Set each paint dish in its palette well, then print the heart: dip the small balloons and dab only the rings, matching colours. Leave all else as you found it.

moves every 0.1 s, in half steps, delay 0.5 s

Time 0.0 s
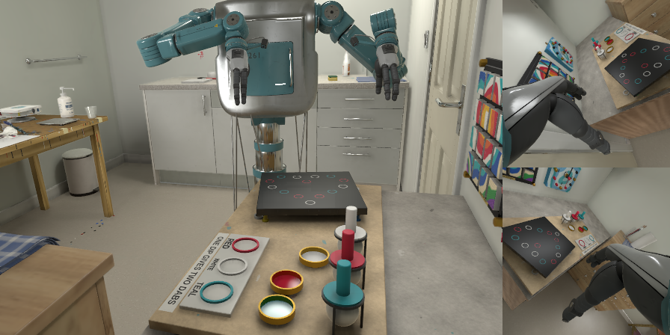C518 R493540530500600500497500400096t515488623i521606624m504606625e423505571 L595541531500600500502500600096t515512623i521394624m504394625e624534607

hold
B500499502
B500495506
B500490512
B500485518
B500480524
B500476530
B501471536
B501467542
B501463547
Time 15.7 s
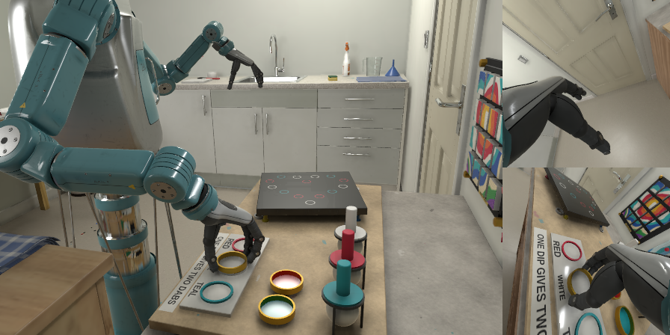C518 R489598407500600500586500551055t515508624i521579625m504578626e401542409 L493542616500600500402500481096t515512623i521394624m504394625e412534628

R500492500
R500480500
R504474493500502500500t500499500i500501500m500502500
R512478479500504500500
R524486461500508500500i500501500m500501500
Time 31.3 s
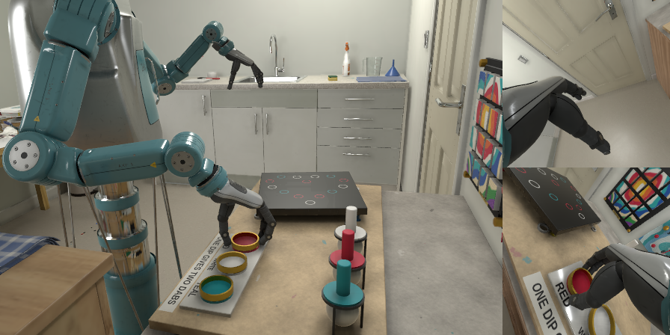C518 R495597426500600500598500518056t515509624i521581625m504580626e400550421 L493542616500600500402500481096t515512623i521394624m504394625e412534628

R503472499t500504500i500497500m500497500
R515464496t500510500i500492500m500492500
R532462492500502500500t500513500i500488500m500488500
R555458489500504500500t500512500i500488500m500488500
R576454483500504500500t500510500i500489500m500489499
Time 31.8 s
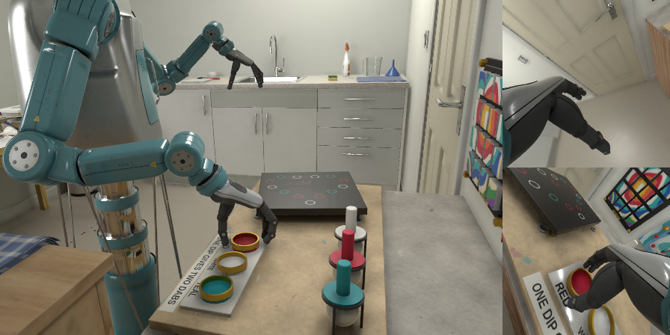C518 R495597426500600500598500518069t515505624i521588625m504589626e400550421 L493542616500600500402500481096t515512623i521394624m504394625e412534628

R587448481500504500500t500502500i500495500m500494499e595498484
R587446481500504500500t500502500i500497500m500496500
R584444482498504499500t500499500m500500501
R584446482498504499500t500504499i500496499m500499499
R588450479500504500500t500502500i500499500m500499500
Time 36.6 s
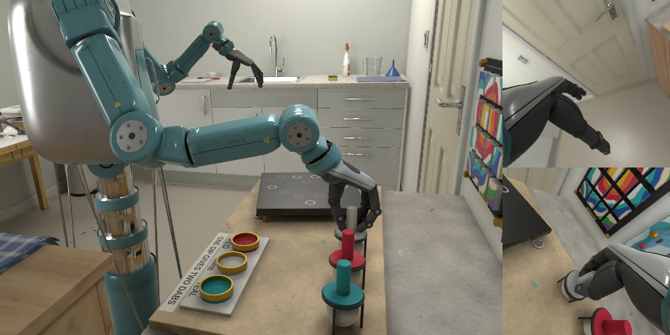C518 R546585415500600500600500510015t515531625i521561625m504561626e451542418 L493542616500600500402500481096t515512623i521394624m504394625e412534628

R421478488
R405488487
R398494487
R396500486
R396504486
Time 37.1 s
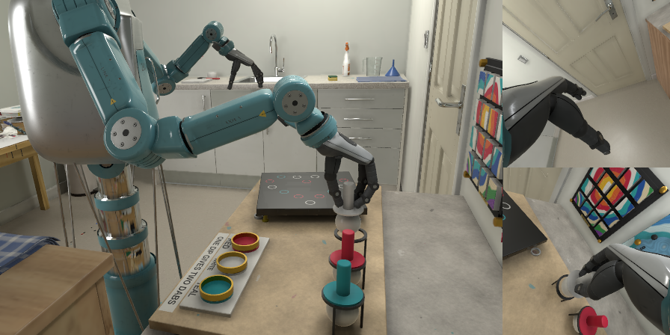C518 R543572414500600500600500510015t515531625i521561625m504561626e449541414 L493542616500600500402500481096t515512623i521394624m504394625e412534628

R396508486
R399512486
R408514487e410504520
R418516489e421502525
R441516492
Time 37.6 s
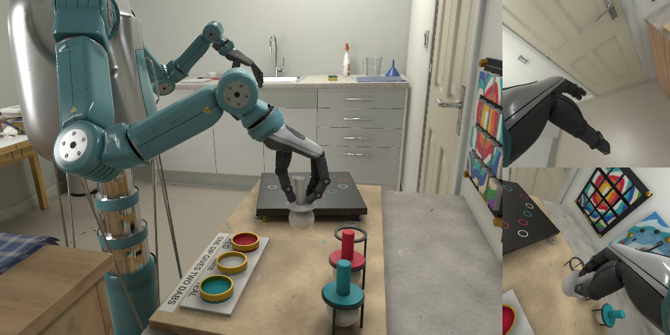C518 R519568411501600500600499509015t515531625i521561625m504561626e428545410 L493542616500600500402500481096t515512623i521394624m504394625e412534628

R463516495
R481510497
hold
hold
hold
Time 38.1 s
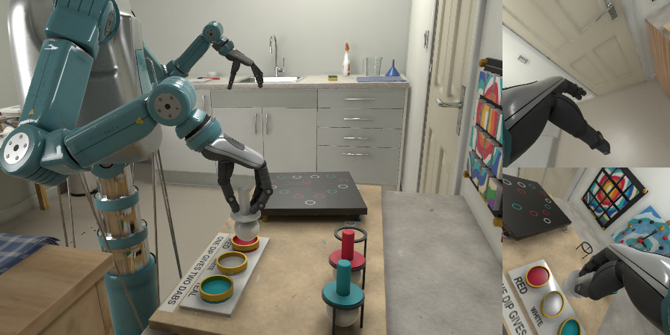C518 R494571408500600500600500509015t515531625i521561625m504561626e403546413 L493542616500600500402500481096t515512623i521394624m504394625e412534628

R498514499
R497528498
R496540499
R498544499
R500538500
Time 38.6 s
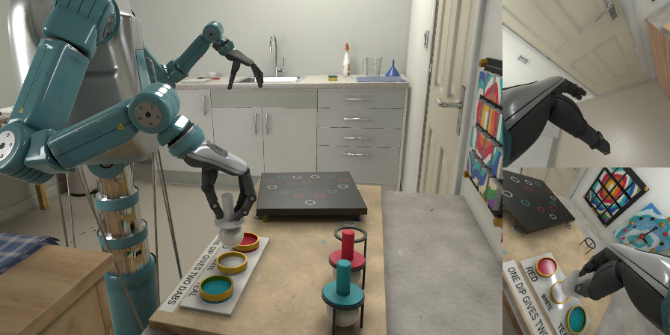C518 R489573407500600500600500510015t515531625i521561625m504561626e398545415 L493542616500600500402500481096t515512623i521394624m504394625e412534628

R500528500
R500516500
Rt501501499
hold
hold
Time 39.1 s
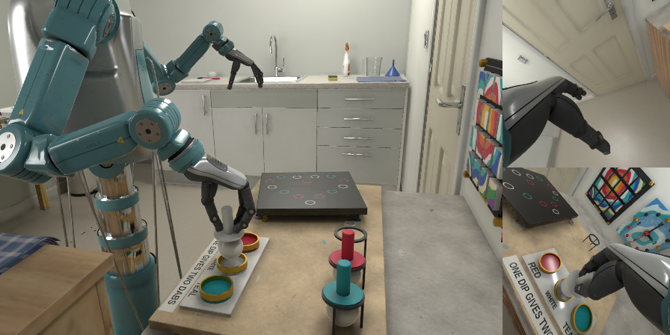C518 R488580407500600500600500510015t515531625i521561625m504561626e396546417 L493542616500600500402500481096t515512623i521394624m504394625e412534628

hold
R500488500
R501474503
R507468514
R513472530
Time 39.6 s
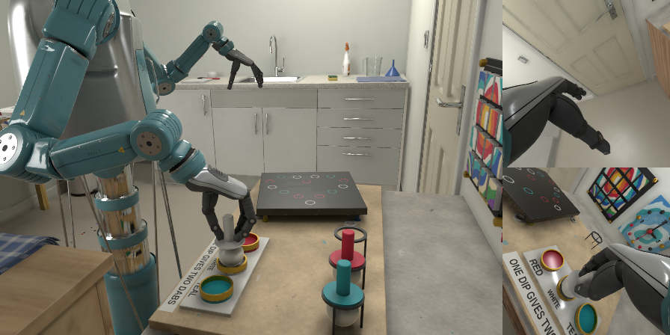C518 R488584407500600500600500510015t515530624i521560625m504561625e396547419 L493542616500600500402500481096t515512623i521394624m504394625e412534628

R524476557
R533480580e536524522
R539484593
R542486600
R542486600
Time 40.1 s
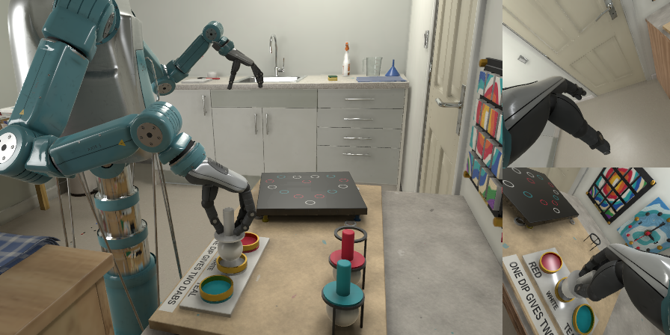C518 R489580408500600500600500509015t515530624i521560625m504561625e397547418 L493541616500600500402500481096t515512623i521394624m504394625e412534628

R542488600
R541490601
R542490603
R543492601
R542492600
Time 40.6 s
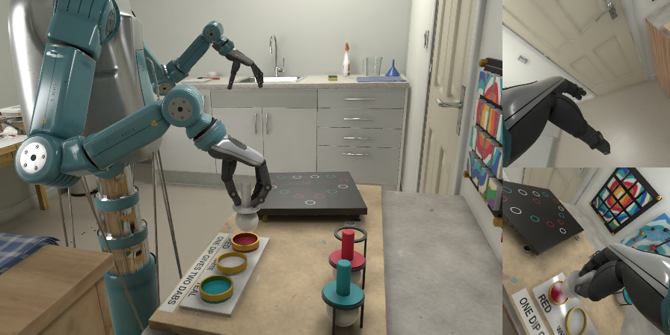C518 R497575428500600500600500509015t515530624i521560625m504561625e407552423 L493542616500600500402500481096t515512623i521394624m504394625e412534628

R541492601e563504542
R541492601e565498536
R542494600e569492529
R543496601e572486526
R542496600e572480529
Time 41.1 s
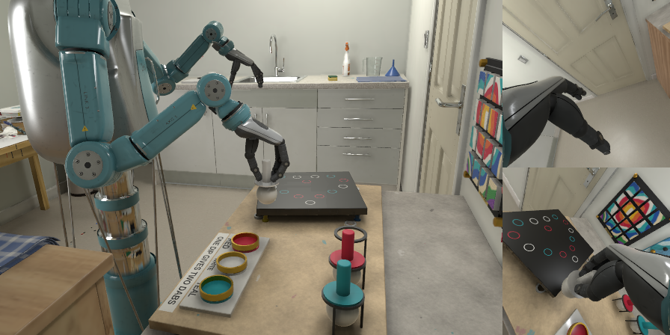C518 R508573454500600500600500509015t515530624i521560625m504561625e423557434 L493541616500600500402500481096t515512623i521394624m504394625e412534628

R540496599e572476529
R537498592e570472525
R535498578e564470519
R524500557e548474510
R514500536e532480502
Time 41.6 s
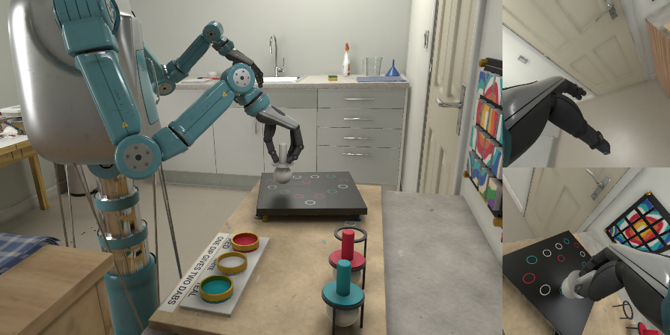C518 R519571481500600499600500509015t515530624i521560625m504561625e441556444 L493542616500600500402500481096t515512623i521394624m504394625e412534628

R506500516e517488497
hold
R500500500
hold
hold
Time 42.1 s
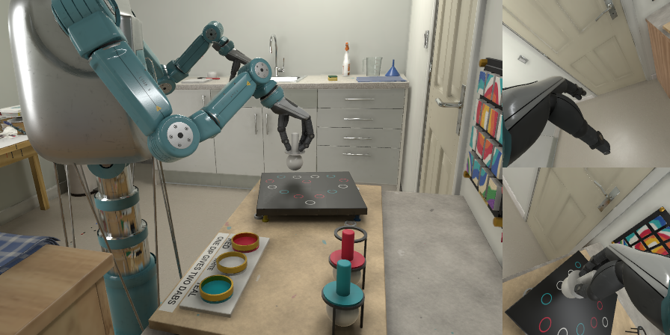C518 R528570503500600499600500509015t515530624i521560625m504561625e458549450 L493542616500600500402500481096t515512623i521394624m504394625e412534628

R502508501
R504516501
R503526499
R500530500
R500528500
R500520500t500502500
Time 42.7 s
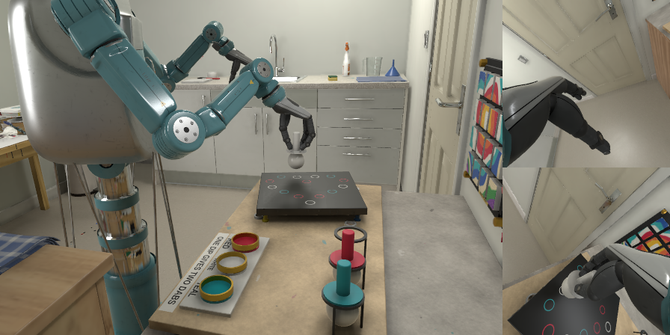C518 R529570505500600500600500510015t515530624i521560625m504561625e460548450 L493542616500600500402500481096t515512623i521394624m504394625e412534628

R500510500
R500504500
R500492500
R497478498
R489470488
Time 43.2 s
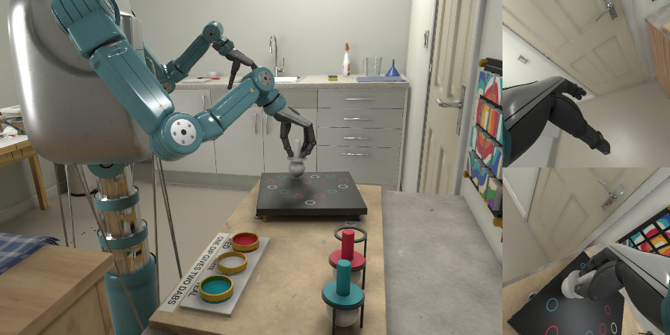C518 R530577505500600500600500510015t515530624i521560625m504561625e459549450 L493542616500600500402500481096t515512623i521394624m504394625e412534628

R475476476
R457484460
R444490443
R437494439
R441498444
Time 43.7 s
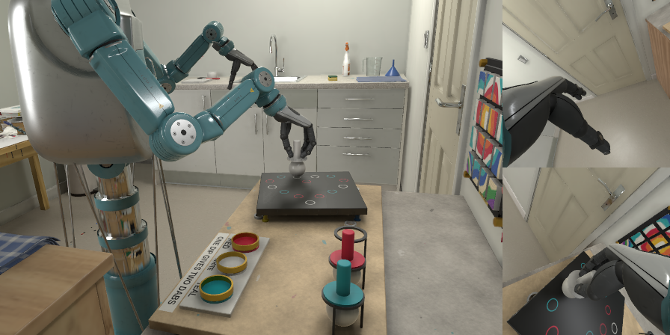C518 R530575505500600500600500510015t515531624i521561625m504561625e459549450 L493542616500600500402500481096t515512623i521394624m504394625e412534628

R456504458
R473512472
R487524487
R495530497
R500528500
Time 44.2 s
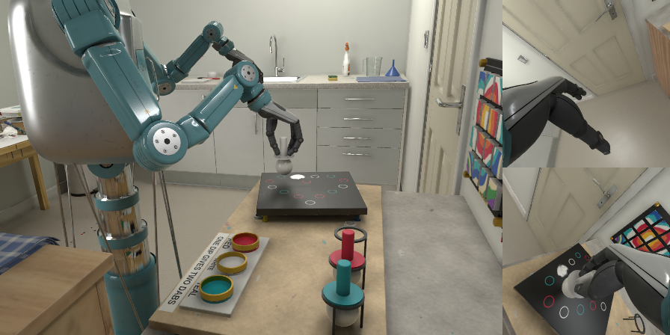C518 R518571494500600500600500510015t515531624i521561625m504561625e451551439 L493541616500600500402500481096t515512623i521394624m504394625e412534628

R500520500
R500510500
R500506500
hold
hold
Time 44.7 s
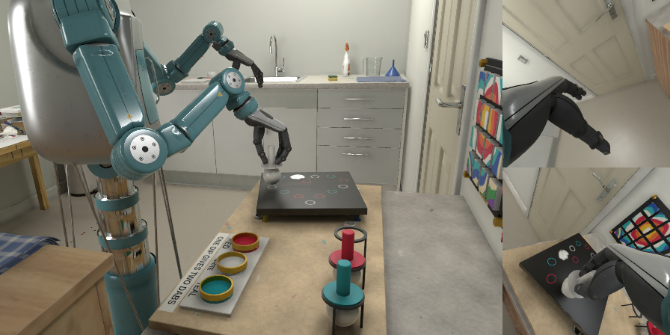C518 R511575487500600500600500510015t515531624i521561625m504561625e443552432 L493542616500600500402500481096t515512623i521394624m504394625e412534628

hold
R500490500e509496497
R499476497
R496472485
R491480467
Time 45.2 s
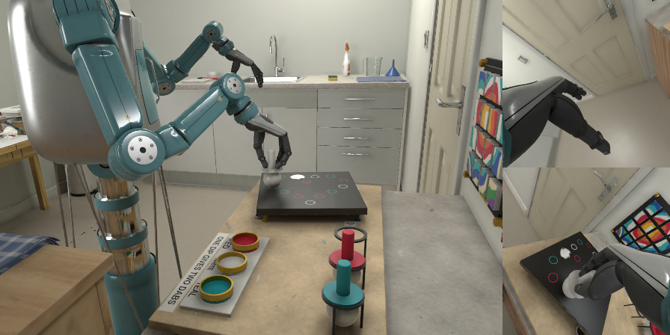C518 R511577487500600500600500510015t515531624i521560625m504561625e442553432 L493542616500600500402500481096t515512623i521394624m504394625e412534628

R482488440
R476492417
R473496403
R470500396
R470502394
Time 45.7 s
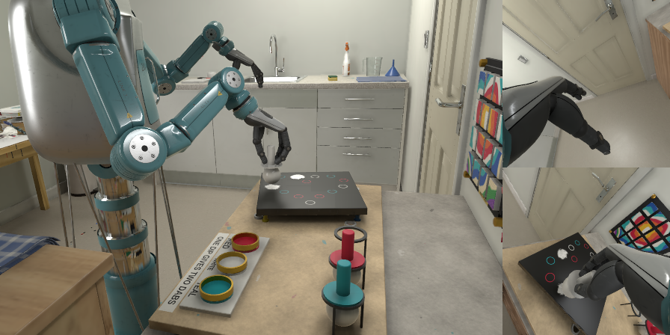C518 R511573485500600500600500510015t515531624i521561625m504561625e444552430 L493542616500600500402500481096t515512623i521394624m504394625e412534628

R470502394
R472502395
R470502396
R470504396
R472506395
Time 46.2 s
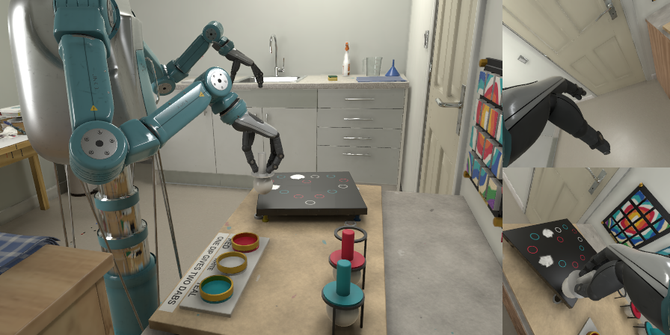C518 R504572462500600500600500510015t515531624i521561625m504561625e432545412 L493542616500600500402500481096t515512623i521394624m504394625e412534628

R470508394
R470508396
R473510403
R477512415
R482518437e471494507
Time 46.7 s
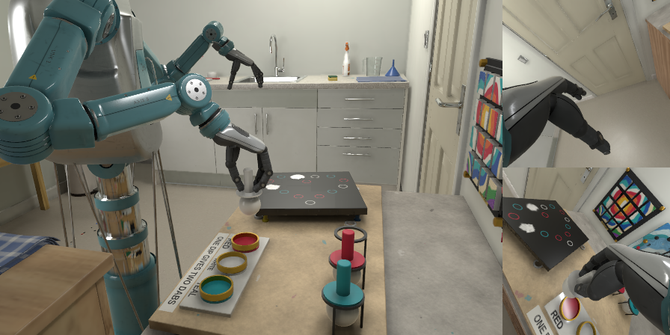C518 R497573435500600501600500510015t515531624i521561625m504561625e413528393 L493542616500600500402500481096t515512623i521394624m504394625e412534628

R488522461e480516516
R495532482e490524515
R498538496
R500534500
R500522500
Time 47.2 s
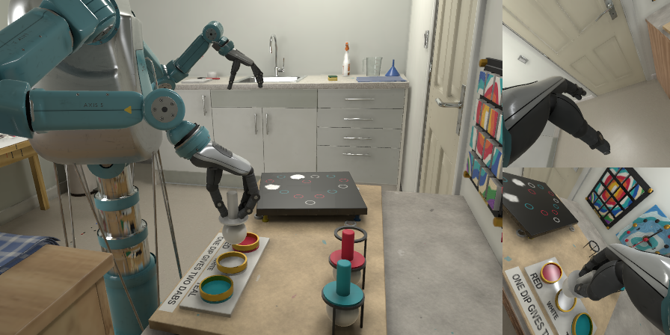C518 R490575410500600500600500510015t515531624i521561625m504561625e397517390 L493542616500600500402500481096t515512623i521394624m504394625e412534628

R500512500
hold
hold
hold
R500488500
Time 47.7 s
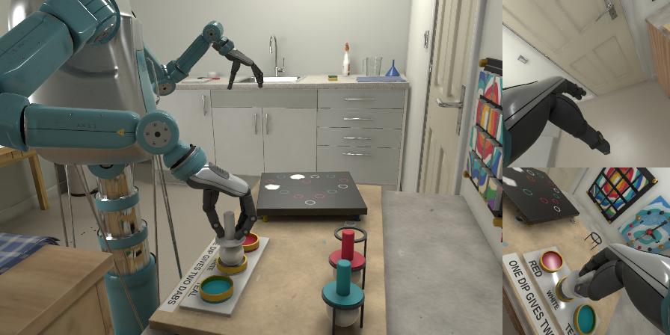C518 R489583407500600500600500510015t515531624i521561625m504561625e395520392 L493541616500600500402500481096t515512623i521394624m504394625e412534628

R501474503
R509468516
R517474533
R532480557
R543484579
R552486592
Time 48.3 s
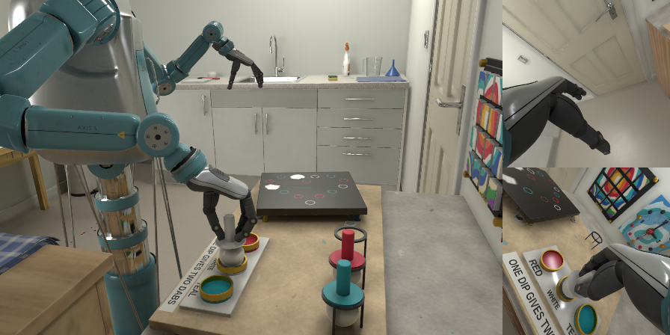C518 R489583407500600500600500510015t515531624i521561625m504561625e395521393 L493542616500600500402500481096t515512623i521394624m504394625e412534628

R553488598
R553488600
R554488599
R556490600
R555492601
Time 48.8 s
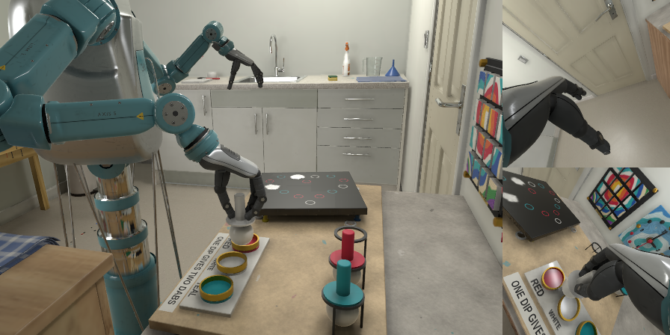C518 R495577418500600500600500509015t515531624i521561625m504561625e402524392 L493541616500600500402500481096t515512623i521394624m504394625e412534628

R555490601
R555490601
R555490601
R555490601
R555492601
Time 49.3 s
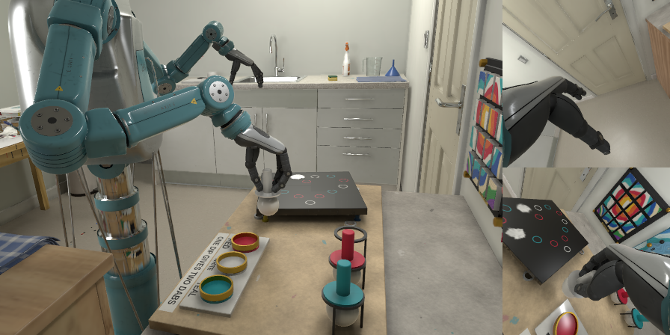C518 R509574444500600499600500509015t515531624i521561625m504561625e426536399 L493541616500600500402500481096t515512623i521394624m504394625e412534628

R553494600
R553494600
R553496598
R550498591
R543500579
